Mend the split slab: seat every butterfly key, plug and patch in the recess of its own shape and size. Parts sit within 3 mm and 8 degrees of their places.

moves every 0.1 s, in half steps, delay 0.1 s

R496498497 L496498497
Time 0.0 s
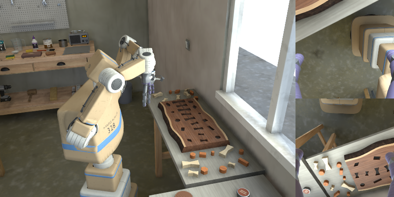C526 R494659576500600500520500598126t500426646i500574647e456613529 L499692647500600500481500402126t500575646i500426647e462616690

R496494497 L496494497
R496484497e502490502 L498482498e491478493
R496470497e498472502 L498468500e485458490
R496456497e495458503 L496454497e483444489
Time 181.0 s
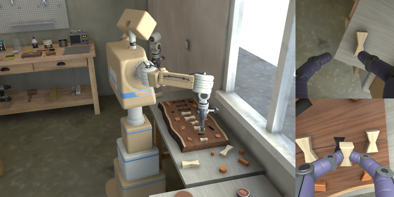C526 R573724597500600500489500401003t500492644i500512646e561630551 L510705770500600500562500422040t500529646i500472647e464619791

R501508520489500504500
R499514520490500502500
R498516512494500501500
R498518502
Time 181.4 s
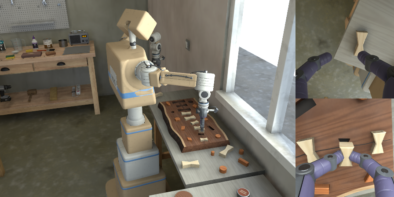C526 R574727600498600493490493401003t500492644i500512646e565631559 L510705771500600500562500422040t500529646i500472647e464619791

R498518498
R496518497t500532478i500451458
R496518497
R499522496
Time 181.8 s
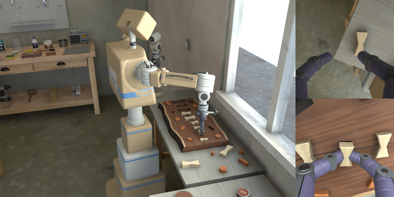C526 R573731600498600493489493401003t500492644i500512645e565634560 L510704770500600500562500422040t500529646i500472647e464619791

R497526495
R495524493
R497518493t500533476i500452460
hold
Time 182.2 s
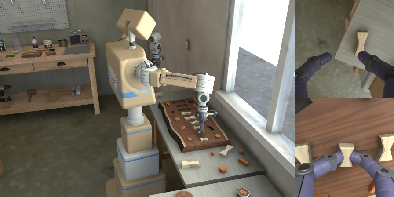C526 R573733600498600493490493401003t500493644i500512645e565635560 L509705771500600500562500422040t500529646i500472647e464619791

hold
R497508495t500518490i500471484
R499500496t500499500i500499500
R498498498t500498500i500501500
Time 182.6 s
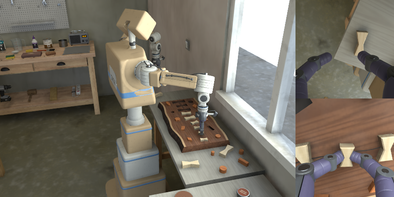C526 R573732600498600493490493401005t500492644i500513646e565635560 L510705770500600500562500422040t500529646i500472647e464619791

R498494498502500500500
R497478495508500497500
R495462493513500496500
R495468493511500496500
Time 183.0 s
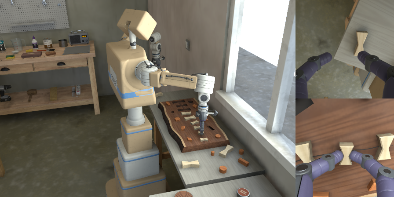C526 R573729600499600498489498401007t500490644i500514646e563633555 L510705770500600500562500422040t500529646i500472647e464619791

Rt500498501
Rt500496502i500501501
Rt500495502
R498498498500508500500t500502502i500497501
